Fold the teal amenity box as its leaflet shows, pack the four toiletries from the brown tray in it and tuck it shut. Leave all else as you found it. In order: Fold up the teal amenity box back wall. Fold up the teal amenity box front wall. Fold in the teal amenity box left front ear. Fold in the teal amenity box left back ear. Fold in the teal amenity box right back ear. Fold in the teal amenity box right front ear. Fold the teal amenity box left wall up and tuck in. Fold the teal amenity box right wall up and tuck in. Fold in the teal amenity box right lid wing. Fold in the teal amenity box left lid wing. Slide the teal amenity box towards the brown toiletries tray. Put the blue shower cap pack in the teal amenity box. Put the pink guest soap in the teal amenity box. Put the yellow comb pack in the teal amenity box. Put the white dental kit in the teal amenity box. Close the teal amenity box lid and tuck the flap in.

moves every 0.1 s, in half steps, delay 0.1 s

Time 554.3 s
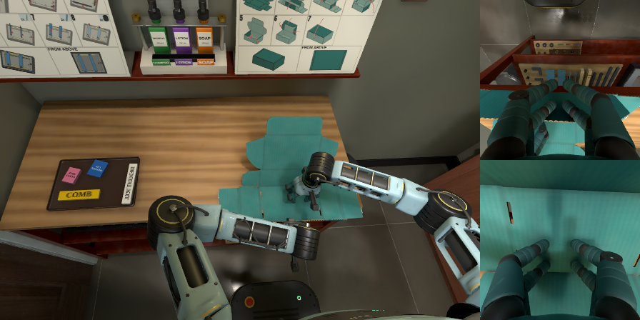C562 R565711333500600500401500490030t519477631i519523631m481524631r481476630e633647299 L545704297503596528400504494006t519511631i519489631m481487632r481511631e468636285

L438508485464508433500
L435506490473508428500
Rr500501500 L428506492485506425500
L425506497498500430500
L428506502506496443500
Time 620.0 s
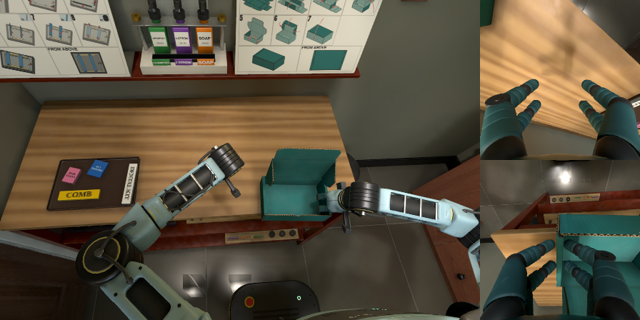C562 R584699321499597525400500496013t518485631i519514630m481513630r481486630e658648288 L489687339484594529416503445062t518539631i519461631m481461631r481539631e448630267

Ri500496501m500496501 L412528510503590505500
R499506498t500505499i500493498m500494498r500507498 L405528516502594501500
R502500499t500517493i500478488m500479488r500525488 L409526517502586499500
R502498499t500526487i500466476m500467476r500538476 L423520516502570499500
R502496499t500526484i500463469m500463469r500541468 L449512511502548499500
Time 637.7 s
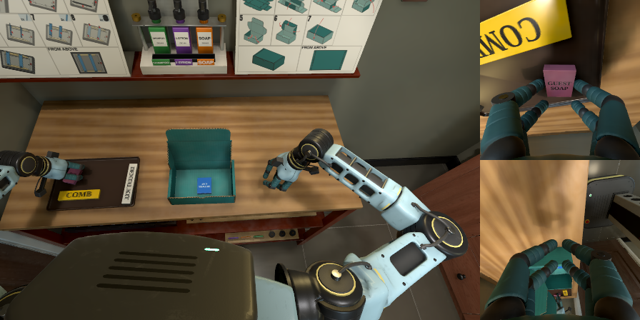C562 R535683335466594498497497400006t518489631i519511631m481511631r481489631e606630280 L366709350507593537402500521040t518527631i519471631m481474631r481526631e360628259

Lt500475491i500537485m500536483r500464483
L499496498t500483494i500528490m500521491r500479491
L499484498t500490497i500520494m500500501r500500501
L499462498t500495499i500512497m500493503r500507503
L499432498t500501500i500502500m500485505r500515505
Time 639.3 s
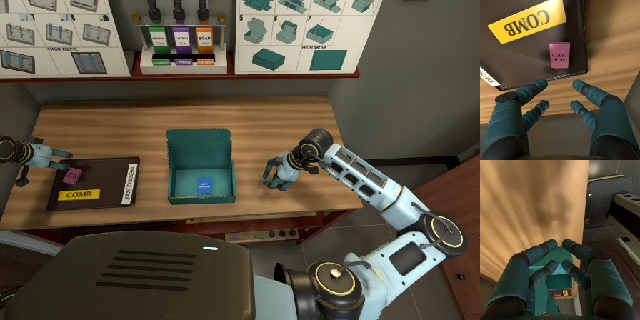C562 R535683335466594498497497400006t518489631i519511631m481511631r481489631e606630280 L366689350507593537402500521039t518527631i519473631m481473631r481526631e359624255

L501534498
L501536498
L501536498
L501536496
L501536496
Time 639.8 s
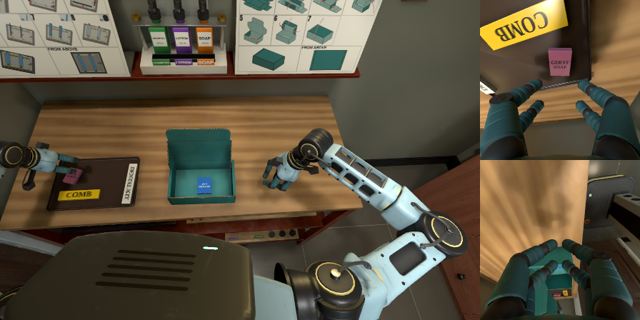C562 R535683335466594498497497400006t518489631i519511631m481511631r481489631e606630280 L366697350508593537402500521051t518533631i519466631m481466631r481533631e359625256

L501536498
L501542498
L501544498
L499542498
L501532498
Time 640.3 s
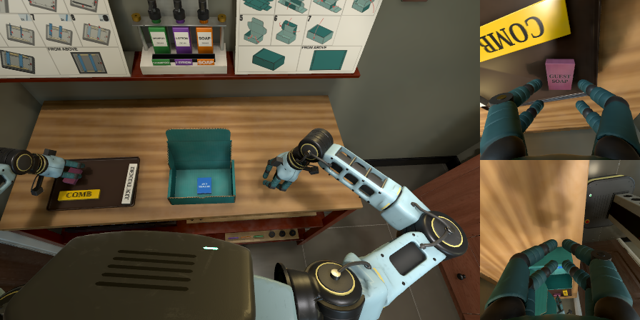C562 R535683335466594498497497400006t518489631i519511631m481511631r481489631e606630280 L366706350508593536402500521051t518534631i519466631m481466631r481534631e360628258

L499520498
hold
L501506498
hold
Lt500495500i500505500m500505500r500495500
hold
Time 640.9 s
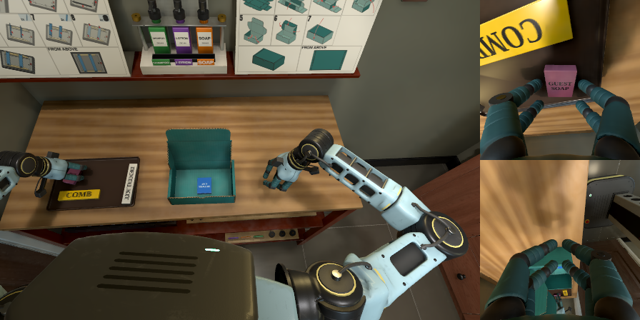C562 R535683335466594498497497400006t518489631i519511631m481511631r481489631e606630280 L366709350508593537402500521051t518534631i519467631m481466631r481534631e360629259

hold
Lt500495500m500505500r500495500
Lt500495500i500505500
hold
Lt500494499i500510499m500509498r500491498
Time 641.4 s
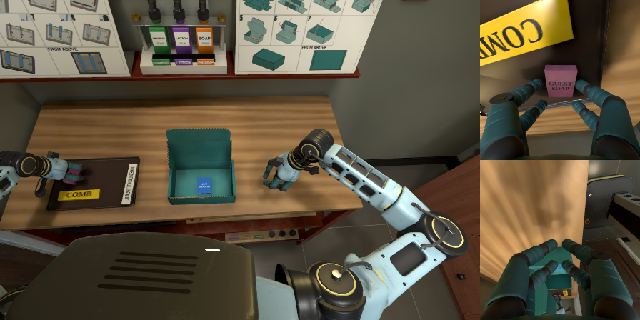C562 R535683335466594498497497400006t518489631i519511631m481511631r481489631e606630280 L366709350507593537402500521045t518529631i519468631m481473631r481527631e360629259

Lt501481494i500529491m500527490r500473490
L499504498t501472488i500543480m500540479r500460479
L499492498t500478491i500536485m500528486r500472486
L498476499t500485495i500527491m500506498r500494498
L500446500t500492499i500517496m500497503r500503503
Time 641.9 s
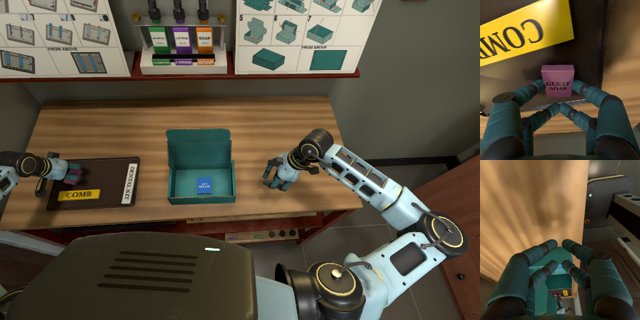C562 R535683335466594498497497400006t518489631i519511631m481511631r481489631e606631280 L366709350508593536402500521034t519522629i519473630m481495624r481505624e360629259

L499420498t500499500i500507499m500488505r500512505
L501404498t500503502i500499501m500482506r500518506
L501406498t500502501
L502434499
Lt500498500i500502500m500498501r500502501
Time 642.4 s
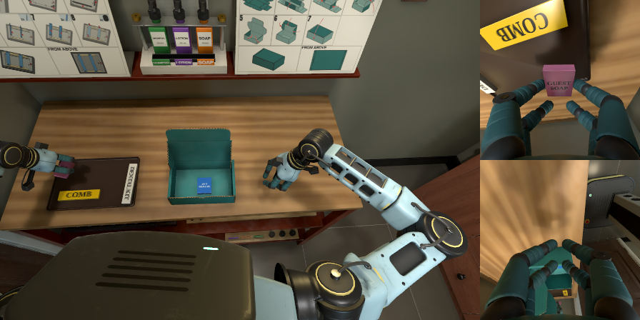C562 R535683335466594498497497400006t518489631i519511631m481511631r481489631e606630280 L366693350507593537402499520039t519526631i519471631m481480630r481520630e359625255

Lm500498500r500502500
Lm500501500r500499500
hold
L509496496
L551492481500494500500
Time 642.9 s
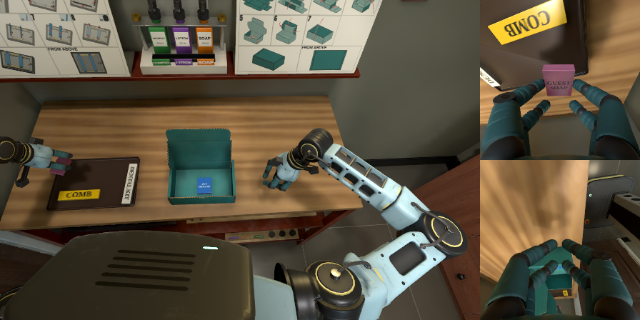C562 R535683335466594498497497400006t518489631i519511631m481511631r481489631e606630280 L366689350507593537402500521038t519525631i519471631m481477631r481523631e359624254

L598488464500490500500
L632486451500488500500
L644484450500486500500
L649486453499486498500
L650490455499486498500
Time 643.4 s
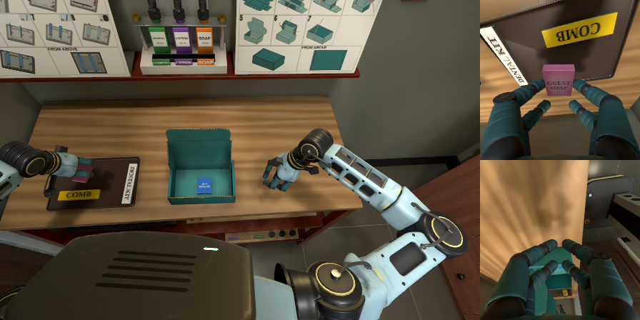C562 R535683335466594498497497400006t518489631i519511631m481511631r481489631e606630280 L389686342504593537401499512038t519525631i519471631m481477631r481522631e358623251

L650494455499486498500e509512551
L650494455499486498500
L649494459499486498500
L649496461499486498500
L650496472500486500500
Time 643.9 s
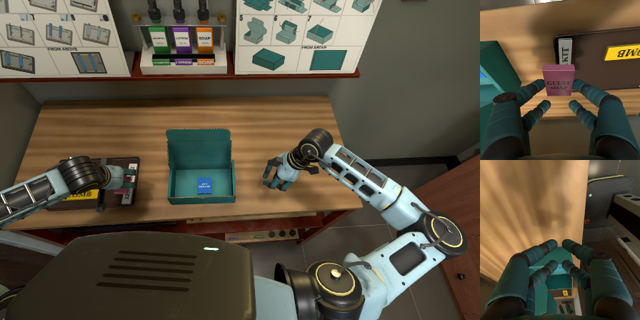C562 R535683335466594498497497400006t518489631i519511631m481511631r481489631e606631280 L422685333500593538400499501038t519525631i519471631m481477631r481522631e361626263

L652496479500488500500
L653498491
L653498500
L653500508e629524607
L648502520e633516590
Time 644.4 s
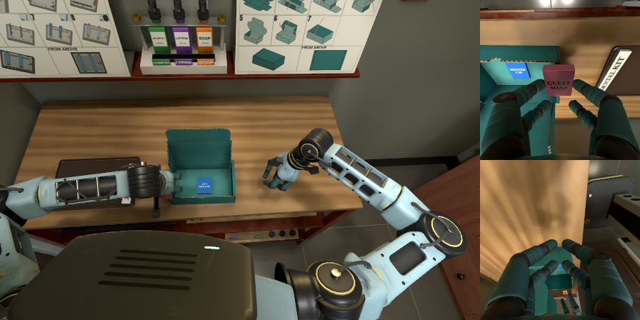C562 R535683335466594498497497400006t518489631i519511631m481511631r481489631e606631280 L456685330497593537400499494038t519525631i519471631m481477631r481522631e380636291

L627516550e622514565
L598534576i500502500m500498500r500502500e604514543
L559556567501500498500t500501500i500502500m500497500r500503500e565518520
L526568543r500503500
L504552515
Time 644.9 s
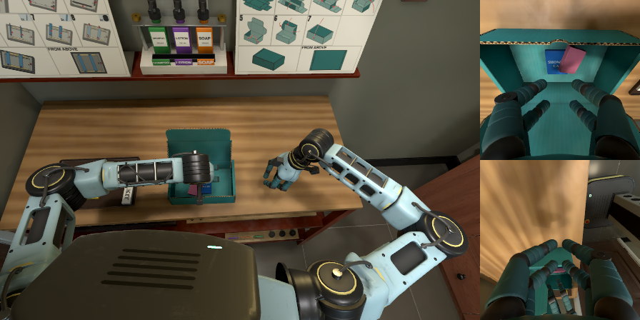C562 R535684335466594498497497400006t518489631i519511631m481511631r481489631e606631280 L480693342496593537400498493035t519525631i519474631m481475631r481524631e407640305

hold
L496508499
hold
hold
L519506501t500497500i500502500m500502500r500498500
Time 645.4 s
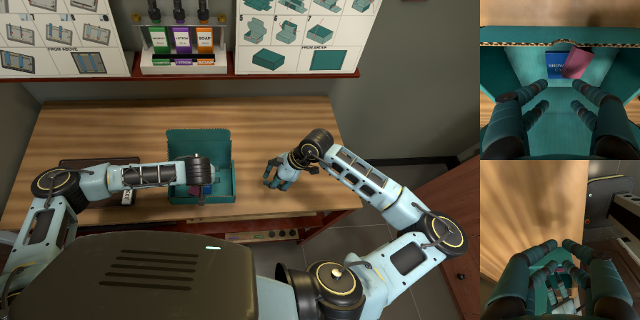C562 R535683335466594498497497400006t518489631i519511631m481511631r481489631e606630279 L480697343497593538400499494035t519525631i519474631m481475631r481525631e407642305

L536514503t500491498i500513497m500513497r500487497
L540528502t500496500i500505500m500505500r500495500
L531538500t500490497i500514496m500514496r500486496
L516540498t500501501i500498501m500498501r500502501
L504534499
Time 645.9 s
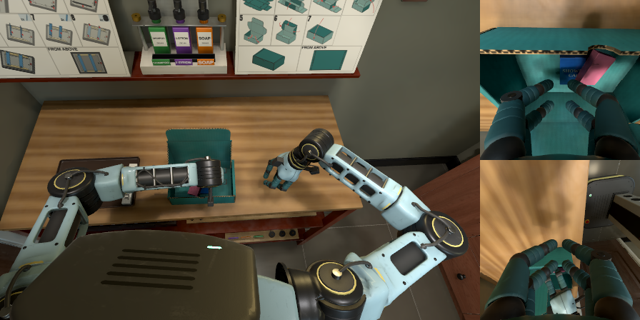C562 R536683335466594498497497400006t518489631i519511631m481511631r481489631e606630280 L487702344497593537400499494016t519516630i519485629m481485629r481515629e414644305

L487522497
L476510496
L468502496
L464500495t500501500r500501500
L464500497
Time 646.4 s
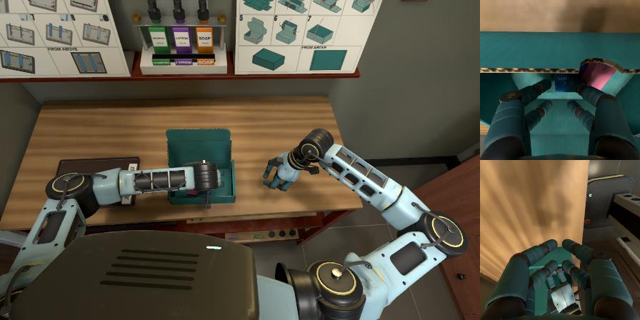C562 R535683335466594498497497400006t518489631i519511631m481511631r481489631e606630280 L483706344497593538400500494024t519520631i519480631m481480631r481520631e412646304

L466500496
hold
L489500497
hold
hold
hold
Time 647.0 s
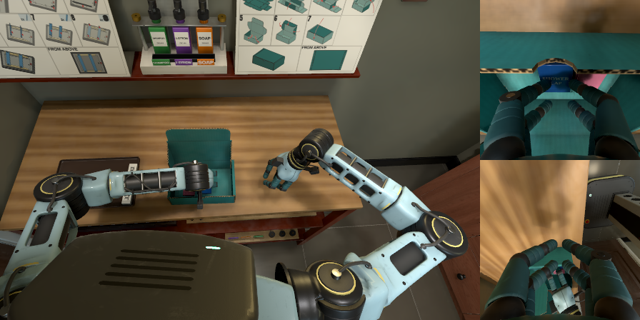C562 R535683335466594498497497400006t518489631i519511631m481511631r481489631e606630280 L478706343497593538400500494025t519520631i519480631m481480631r481520631e406646303

hold
R495498497
hold
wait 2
L500478500t500504500i500497501m500497500r500503500
L501450498t500507500i500493501m500493500r500506500
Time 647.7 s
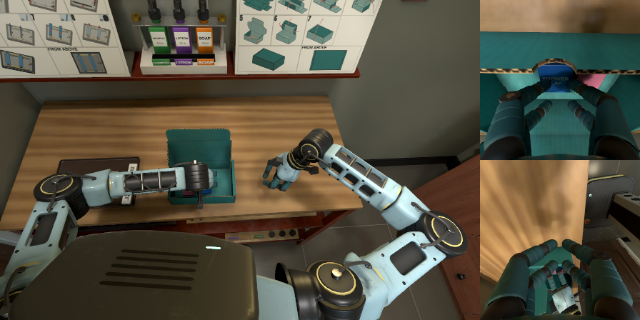C562 R535683335466594498497497400006t518489631i519511631m481511631r481489631e606631280 L478706343497593537400500494025t519521631i519480631m481480631r481520631e406646303

L499410482t500509500i500490500m500490500r500509500
L490388461e480454509
L455402439i500496499e447458493
L415434427e411470469
L375468439e381478440
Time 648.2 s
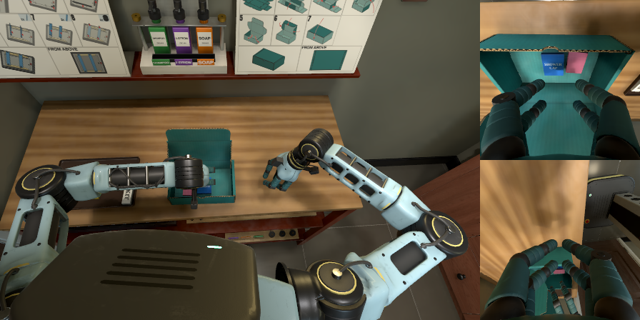C562 R535683335466594498497497400006t518489631i519511631m481511631r481489631e606630280 L475687336498592538400500494044t519530631i519470631m481470631r481529631e402639304

L351488460498498501500
L341498477494492500500
L343502483489480497500
L349504485479456491500
L358508485470436487500
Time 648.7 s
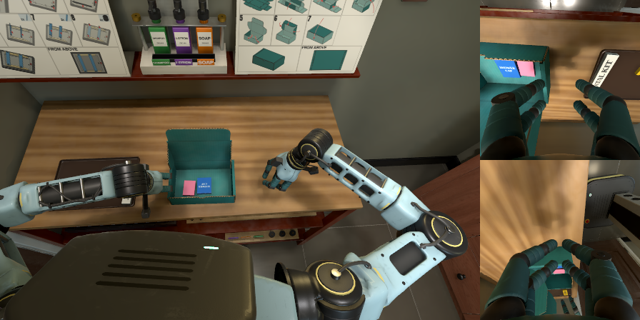C562 R535683335466594498497497400006t518489631i519511631m481511631r481489631e606630280 L442685329497594534401502487044t519530631i519470631m481470631r481530631e374634285

L364514486465422484500
L366520487463416483500
L368522487464414482500
L371522490471414485500
L372522494481412490500
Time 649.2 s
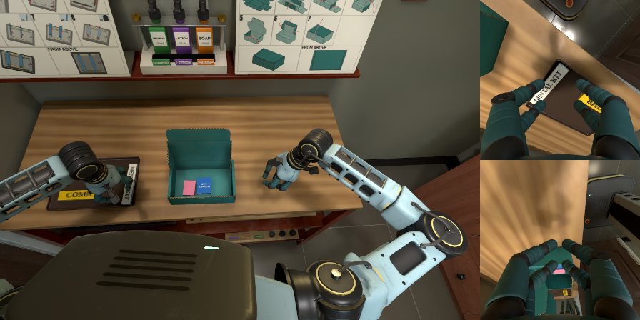C562 R535683335466594498497497400006t518489631i519511631m481511631r481489631e606630280 L409689326499600504431502427044t519530631i519470631m481470631r481530631e362628264

L372524500491410496500
R499500498 L372526508498408499500
L376526516501410502500
L396524514501424502500
L421518512501442502500
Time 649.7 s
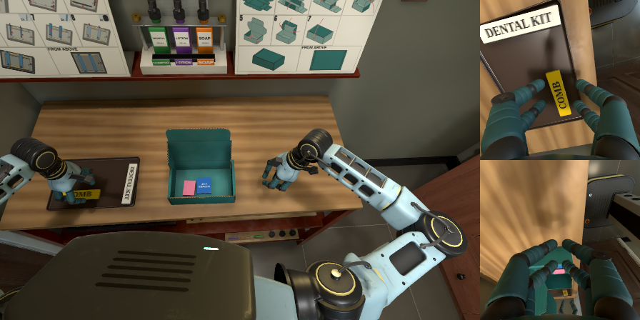C562 R535683335466594498497497400006t518489631i519511631m481511631r481489631e606630280 L384695328501600499487499401044t519530631i519470631m481470631r481530631e360626257

L454510508501466502500
L480504503
hold
L502498499502500501500
hold
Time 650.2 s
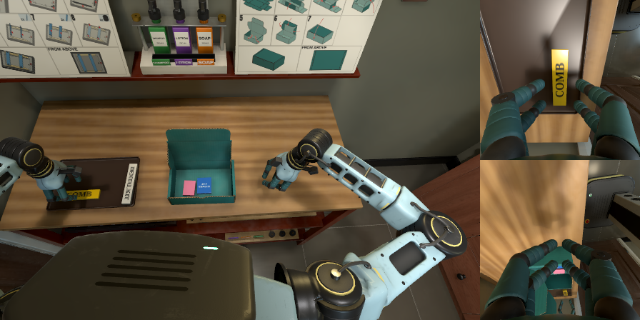C562 R535683335466594498497497400006t518489631i519511631m481511631r481489631e606631280 L376697329500600499508499400044t519530631i519470631m481470631r481530631e359626256

hold
L500526500
L500552500500498500500
L500564500e505512517
L499558498
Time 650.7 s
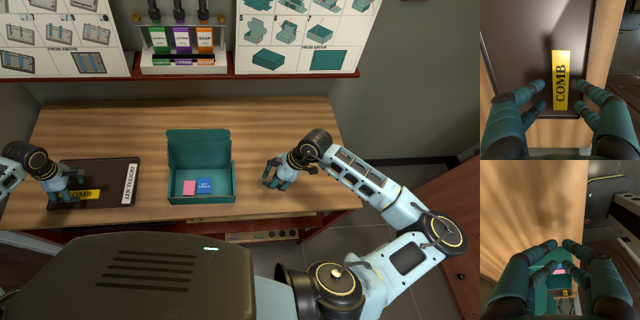C562 R535683335466594498497497400006t518489631i519511631m481511631r481489631e606631280 L376702329500600500508500400044t519530631i519470631m481470631r481530631e360628257

L501544498
L501532496
L501520498
hold
hold
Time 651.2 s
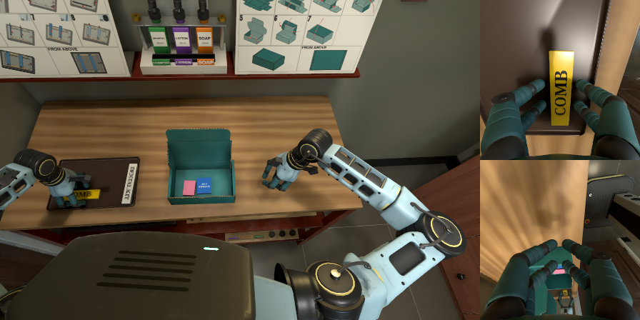C562 R535683334466594498497497400006t518489631i519511631m481511631r481489631e606631280 L376710329500600500509500400044t519530631i519470631m481470631r481530631e360629259

hold
Lt500495500i500504500m500505500r500495500
hold
Li500504500
Lt500495500i500504500m500505500r500495500
Lt500495500i500504500
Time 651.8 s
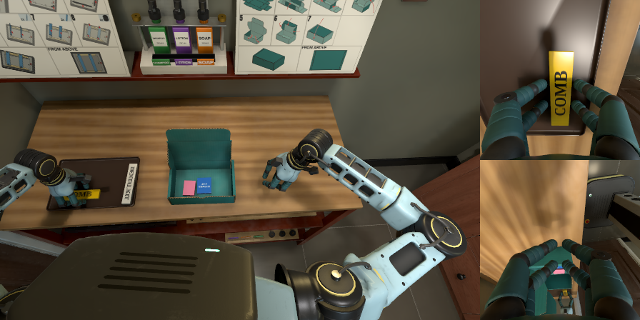C562 R535683334466594498497497400006t518489631i519511631m481511631r481489631e606631280 L376710329500600500509500400037t519527631i519474631m481473631r481526631e361630259

Lt500495500i500504500m500505500r500495500
Lt500496500i500504500
Lt500497499i500504499m500504499r500496499
Lt500493498i500510497m500510497r500490497
Lt500490497i500515495m500516495r500484495
L499502498i500515495
L499492498
L499476498
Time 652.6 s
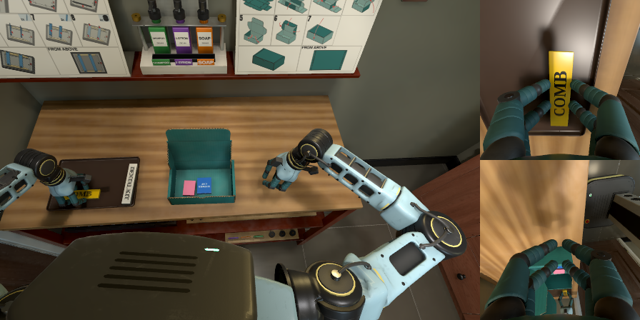C562 R535683335466594498497497400006t518489631i519511631m481511631r481489631e606631280 L376710329500600500509500400027t519522630i519479630m481478630r481521630e360630259

L499448498
L501422498
L501406498
L501406498
L499434498
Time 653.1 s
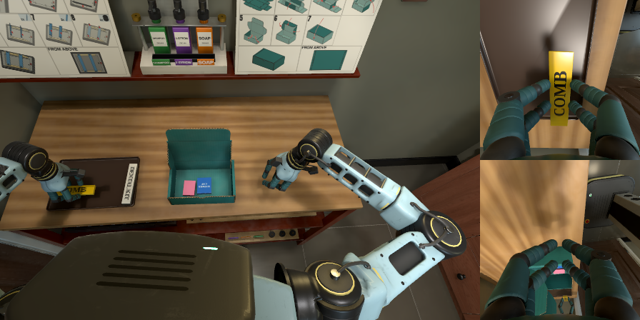C562 R535683335466594498497497400006t518489631i519511631m481511631r481489631e606631280 L376699329500600500509500400027t519522630i519479630m481478630r481521630e359626256

L499466498
hold
hold
hold
hold
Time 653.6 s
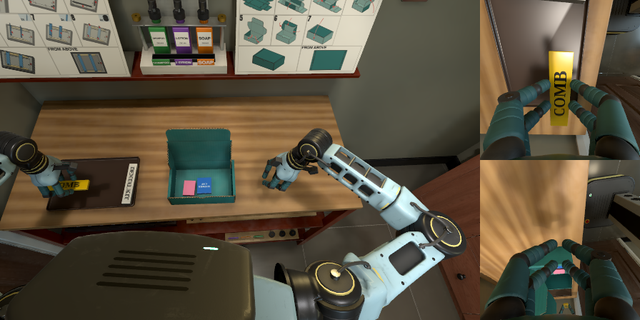C562 R535683335466594498497497400006t518489631i519511631m481511631r481489631e606631280 L376690329500600500509500400027t519522630i519479630m481478630r481521630e359625255

hold
L548494496500506500500
L597488491500510500500
L629484487500514500500
L637484485500514500500
L639488485500514500500
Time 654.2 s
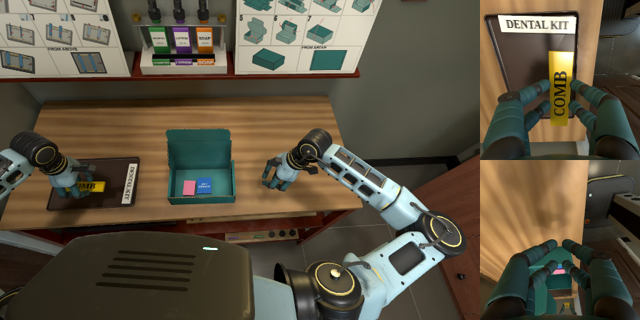C562 R535683335466594498497497400006t518489631i519511631m481511631r481489631e606631280 L392689328500600500503500400027t519522630i519479630m481478630r481521630e360626258

L639490485500514500500e523516564
L639492485499514498500
L636494483499514498500
L636496481499512498500
L638496483499512498500
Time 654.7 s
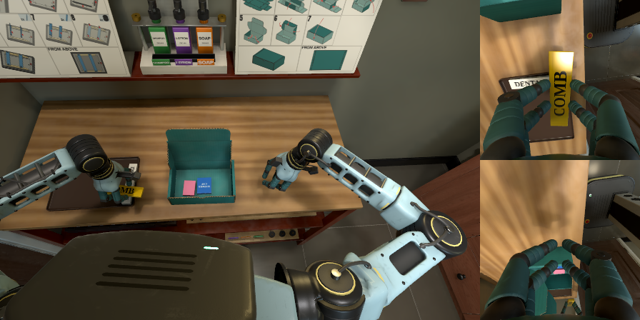C562 R535683335466594498497497400006t518489631i519511631m481511631r481489631e606631280 L426687324499600500491500400027t519522630i519479630m481478630r481521630e367631275

L638496489499512498500e569524592
L638498497499510498500e582520594
L637498504
L636500508
L633502519
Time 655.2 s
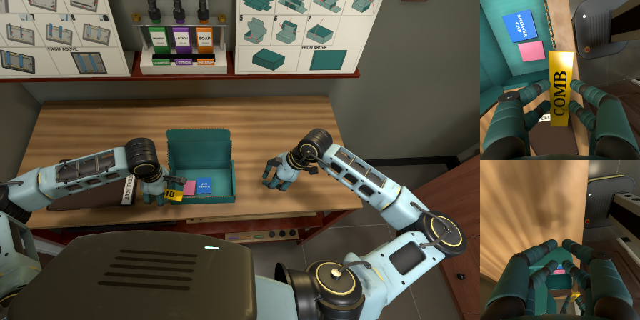C562 R535683335466594498497497400006t518489631i519511631m481511631r481489631e606631280 L454686324499600499485499401027t519522630i519479630m481478630r481521630e381635292

L624506534
L600518565
L572532587
L538550575
L516566545
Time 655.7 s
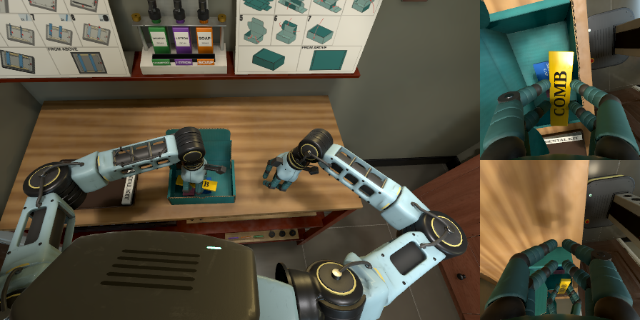C562 R535683335466594498497497400006t518489631i519511631m481511631r481489631e606631280 L477690336499600498485498401027t519522630i519479630m481478630r481521630e406638305

L501576520e514522496
L497576511504500499500
L496560507
L495540503
hold
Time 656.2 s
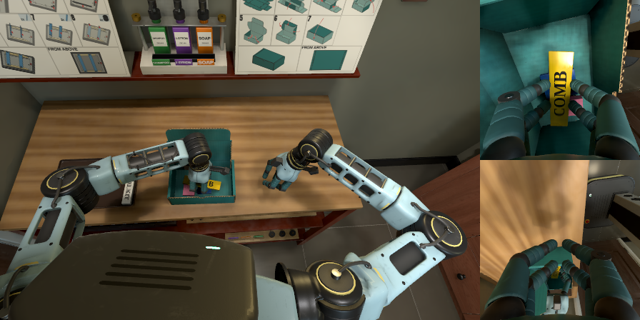C562 R535683335466594498497497400006t518489631i519511631m481511631r481489631e606631280 L479705341500600499485499401027t519522630i519479630m481478630r481521630e411643305

L496508499
hold
hold
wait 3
L495498497
hold
